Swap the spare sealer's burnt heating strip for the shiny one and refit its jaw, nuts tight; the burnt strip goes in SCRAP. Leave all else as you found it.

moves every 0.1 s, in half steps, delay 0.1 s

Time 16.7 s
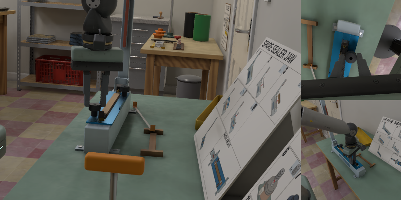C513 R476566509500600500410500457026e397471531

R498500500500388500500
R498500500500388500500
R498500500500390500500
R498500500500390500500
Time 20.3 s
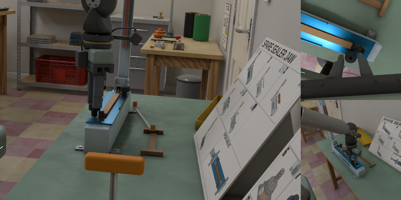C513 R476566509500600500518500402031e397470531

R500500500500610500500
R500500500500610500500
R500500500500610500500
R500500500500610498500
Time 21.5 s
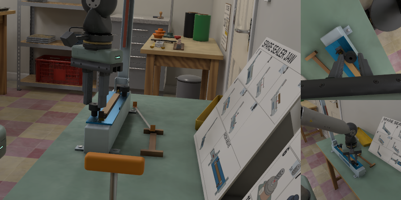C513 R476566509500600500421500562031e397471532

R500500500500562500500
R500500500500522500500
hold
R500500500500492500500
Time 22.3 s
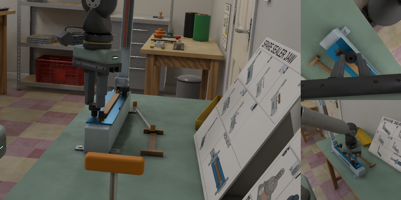C513 R476566509500600500412500548026e397471532

R500500500500390500500
R500500500500390500500
R500500500500390500500
R498500500500390500500
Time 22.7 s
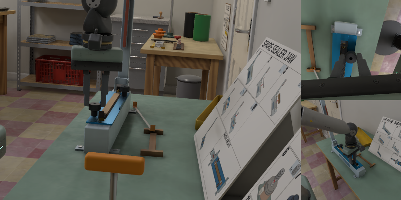C513 R476566509500600500403500477026e397471531

R498500500500388500500
R498500500500388500500
R498500500500390500500
R498500500500390500500
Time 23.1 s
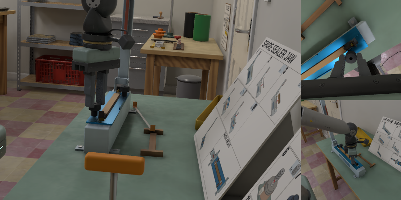C513 R477566509500600500462500408026e397470531

R498500500500390500500
R498500500498390500500
R498500500498390500500
R498500500498390502500
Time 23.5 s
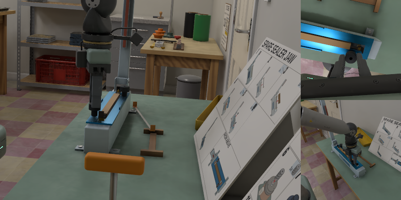C513 R477566509501600500534500406026e396470531

R498500500498390500500
R498500500500390500500
R498500500500388500500
R498500500498388500500
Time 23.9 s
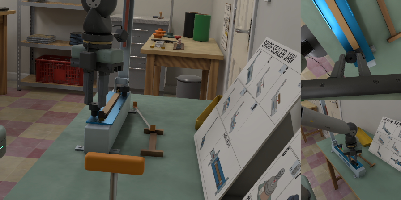C513 R476566509500600500596500472026e396470530

R498500500498390500500
R498500498500390500500
R500500498500390500500
R500500500500398500500
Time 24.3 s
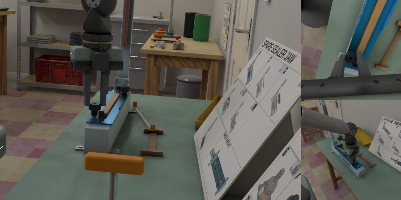C513 R476566509500600500585500553026e396470530

R500500500500436500500
R500500500500478500500
hold
hold
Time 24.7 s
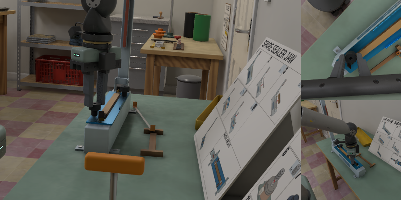C513 R476566509500600500567500574026e396470530

R500500500500500500510
R500500500500500500505
hold
hold
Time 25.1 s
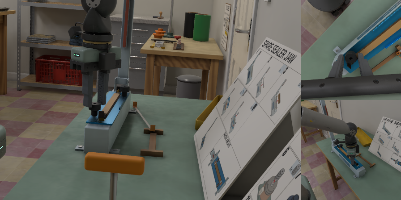C513 R476566509500600500567500574031e396470530

R500500500500524500500
R500500500500570500500
R500500500500600500500
R500500500500608500500
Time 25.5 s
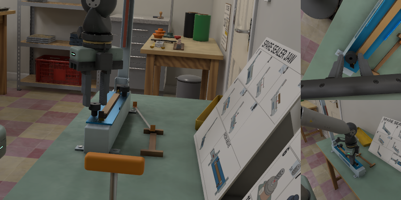C513 R476566509500600500588500547031e396470530

R500500500500610500500
R500500500500610500500
R500500498500610500500
R500500500500610500500
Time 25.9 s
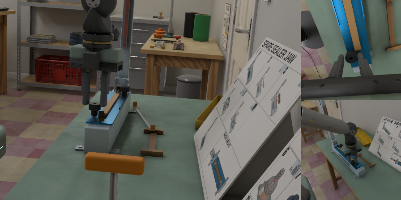C513 R476566509500600500590500457031e396470530

R500500500500612500500
R500500500500610500500
R500500500502610500500
R500500500500612500500
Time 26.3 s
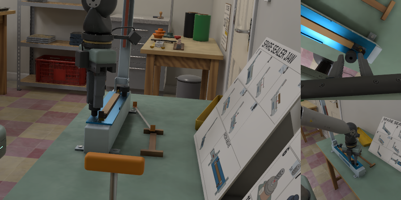C513 R476566509500600500528500404031e396470531

R500500500500610500500
R500500502500610498500
R500500500500610498500
R500500500500610500500
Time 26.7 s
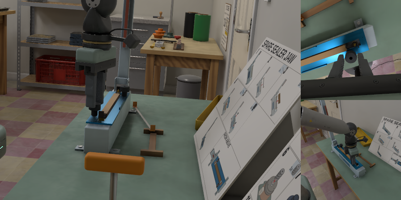C513 R476566509501600499456500410031e396470531

R500502500502610500500
R500502498502610500500
R500500500500612500500
R500500502500610500500
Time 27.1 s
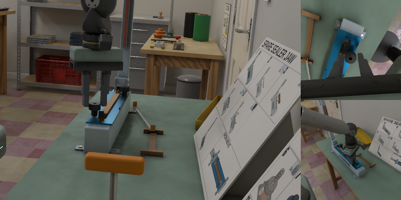C513 R476566509500600500404500472031e397470531

R500500500500610500500
R500500500500610500500
R500500500500610500500
R500500498500612500500
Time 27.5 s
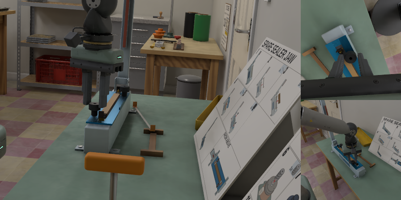C513 R476566509500600500421500561031e397471532

R500500500500586500469
R500500500500540498500
hold
hold
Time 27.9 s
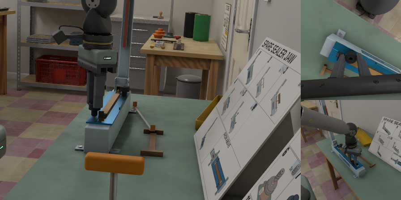C513 R476566509500600500450500587026e397470532

R500500500500474500500
R500500500500430500500
R500500500498400500500
R500500500498392500500
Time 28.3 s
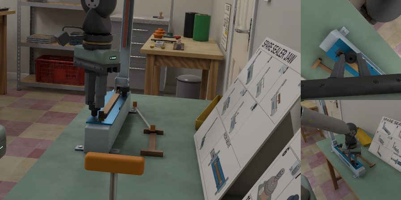C513 R476566509500600500417500556026e397470532

R500500500500390500500
R500500500500390500500
R500500500500390500500
R498500500500390500500
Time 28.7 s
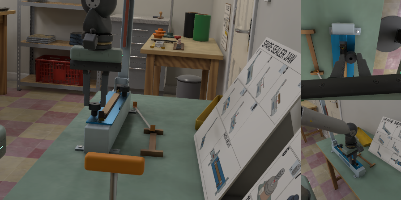C513 R476566509500600500401500487026e397470531

R498500500498388500500
R498500500498388500500
R498500500500390500500
R498500500500390502500
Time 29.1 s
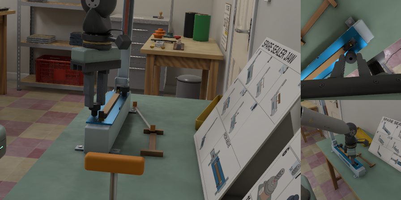C513 R477566509501600500452500412026e396470531

R498500500500390502500
R498500500500390502500
R498500500498390500500
R498500500498390500500
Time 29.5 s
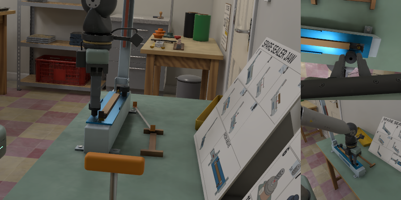C513 R477566509501600500533500406026e396470531

R498500500498388500500
R498500500498388500500
R498500500498390500500
R498500500498390500500
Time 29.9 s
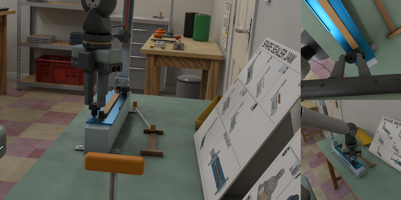C513 R476566509500600500588500453026e396470530

R498500500500390500500
R500500500500390500500
R500500500500390500500
R500500500500390500500
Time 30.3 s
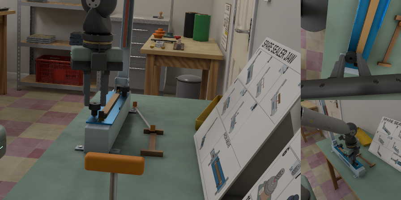C513 R476566509500600500590500543026e396470530

R500500500498414500500
R500500500500458500500
R500500500500490500500
hold
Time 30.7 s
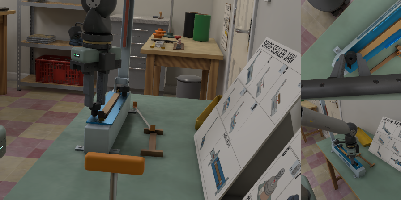C513 R476566509500600500567500575026e396470530

hold
R500500500500500500510
R500500500500500500506
hold
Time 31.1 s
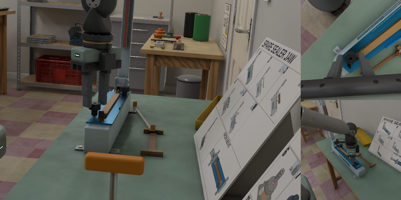C513 R476566509500600500567500575036e396470530

hold
R500500500500526500500
R500500500500570500500
R500500500500600500500
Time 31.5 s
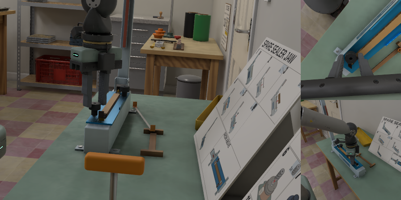C513 R476566509500600500577500563032e396470530

R500500500500608500500
R500500500500610500500
R500500500500610500500
R500500500500610500500
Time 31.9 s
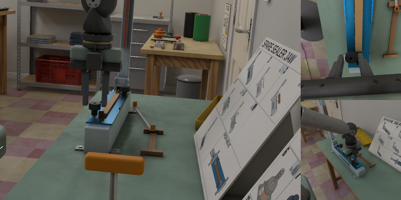C513 R476566509500600500599500487032e396470530

R500500500500610500500
R500500500500610500500
R500500500500610500500
R500500500500612500500
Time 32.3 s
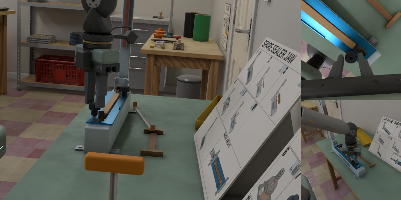C513 R476566509500600500557500418032e397470531

R500500500500612498500
R500500502500610498500
R500500500502610500500
R500500498502610500500
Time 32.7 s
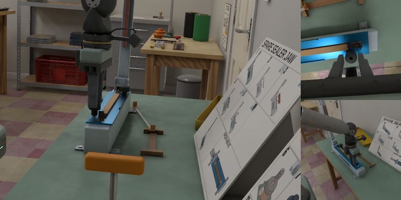C513 R476566509500600500466500406032e396470531

R500500500500610500500
R500500500500610500500
R500500500500610500500
R500500500500610500500
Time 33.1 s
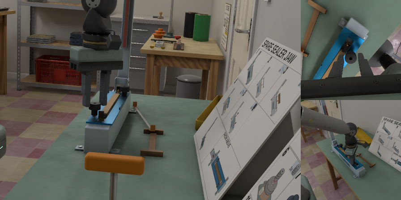C513 R476566509500600500407500462032e397470531

R500500500500610500500
R500500500500610500500
R500500500500610498500
R500500500500610498500
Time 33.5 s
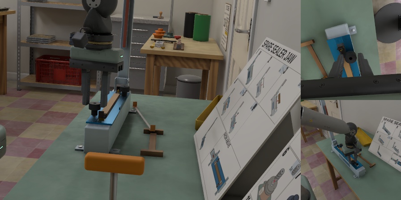C513 R476566509500600500406500534032e397471532

R500500500500610500500
R500500500500586500469
R500500500500540500500
R500500500500510500500
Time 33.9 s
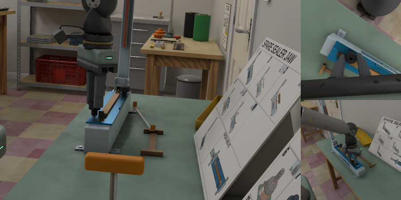C513 R476566509500600499450500587026e397471532

hold
R500498500
R500496500
R500494500500474500500
R500494500500430500500
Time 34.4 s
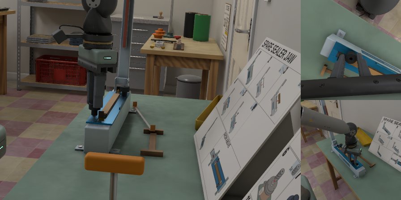C513 R476566509500600499444500583026e397471532

R500494500500400500500
R500494500500390500500
R500494500500390500500
R500494500500390500500
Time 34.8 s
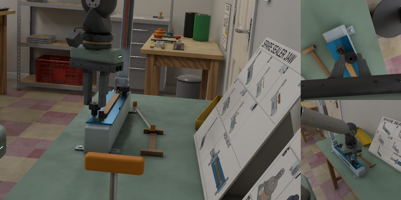C513 R476566509500600499402500518026e397470532

R498494500500390500500
R498492500500390500500
R498492500500390502500
R498492500500390502500
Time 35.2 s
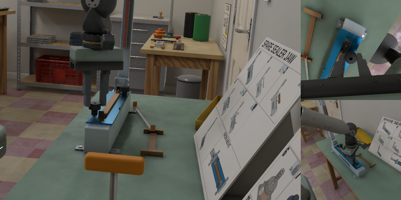C513 R477566509500600500420500439026e396470531

R498492500500388500500
R498492500498388500500
R498492500498390500500
R498492500498390500500
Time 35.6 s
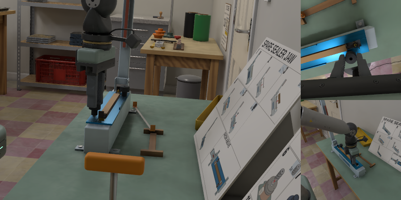C513 R477566509501600500482500402026e396470531

R498492500498390500500
R498492500498388500500
R498492500498388500500
R498492500498390500500
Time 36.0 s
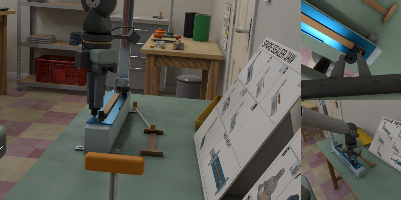C513 R477566509500600500569500428026e396470531

R498492500498390500500
R498492500500390500500
R498492500500390500500
R500492500500390500500
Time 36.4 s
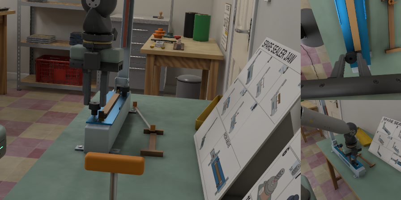C513 R476566509500600500600500503026e396470530

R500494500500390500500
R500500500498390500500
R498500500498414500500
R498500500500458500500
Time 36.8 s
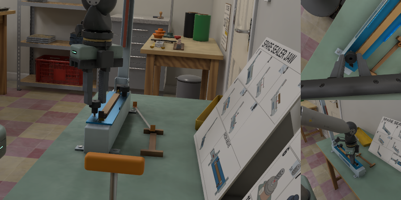C513 R476565509501600499570500571026e396470530

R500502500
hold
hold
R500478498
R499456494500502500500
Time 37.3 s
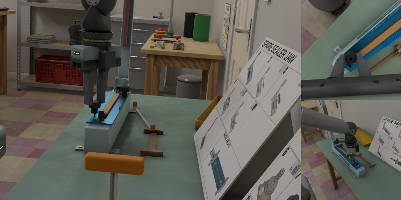C513 R476565509500600500567500575026e395470530

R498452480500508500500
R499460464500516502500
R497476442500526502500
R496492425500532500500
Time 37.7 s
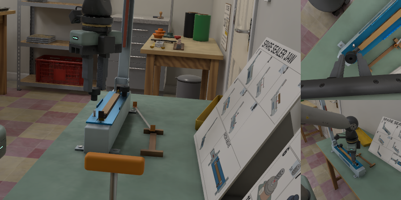C513 R476555503500600500573500568026e394470530

R496500417500536500500
R496504415500536500500
R496514427500530500500
R498528445500524500500e517506474
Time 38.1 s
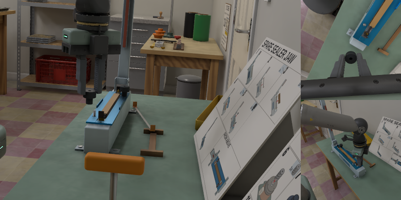C513 R475555487500600500587500549026e398471526

R498542468498514500500
R497550486
R500550498
R500546500500500498500
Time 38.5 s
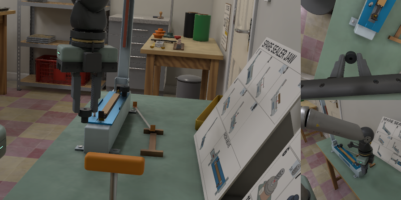C513 R475565479500600500592500539026e403473521

R502544500
R500546500
R500546500
R500542502
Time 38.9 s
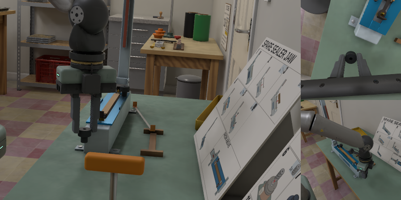C513 R475574479500600500592500539026e405474520

R500540500
R500536500
R500520500
R500506500500500500514
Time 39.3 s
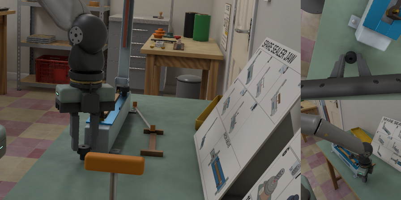C513 R475583479500600500592500539026e409475518

hold
hold
hold
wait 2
R500478500
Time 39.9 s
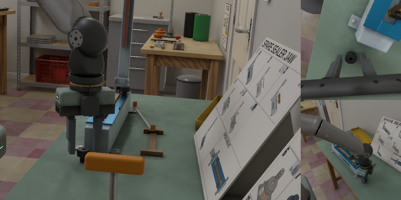C513 R475584479500600500592500539040e409475518

R500458500
R500448500
R500444502500502500491
R503438516
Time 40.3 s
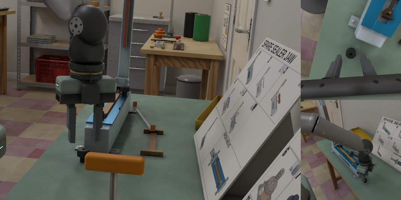C513 R475575479501600500592500539037e405473520

R506438531500504500500
R511454555500508502500
R515468577500512502500
R519476596500514500500
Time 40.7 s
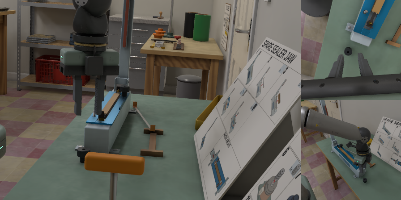C513 R476564486500600500593500536031e401472524

R519478608500516500500
R522478616500518500500
R522476616500518500500
R522476616502516500500
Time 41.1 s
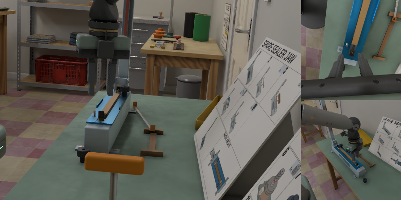C513 R481558513500600499598500522031e397470531

R522476616502516500500
R520478616500518500500
R520478614500518500500
R522478612502516500500
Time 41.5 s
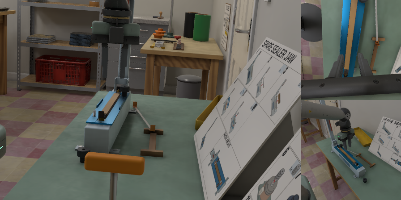C513 R485553538500600499600500509031e399471534

R520480604502516500500
R517488588500514500500
R514502571500510500500
R509526547502506500500
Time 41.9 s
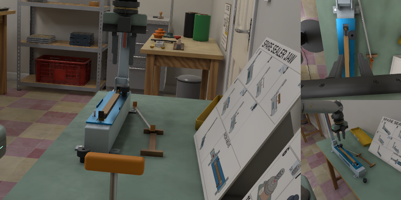C513 R489549559500600499600500498031e405472537

R505546527502504500500
R502552510
R500546502
R500526500
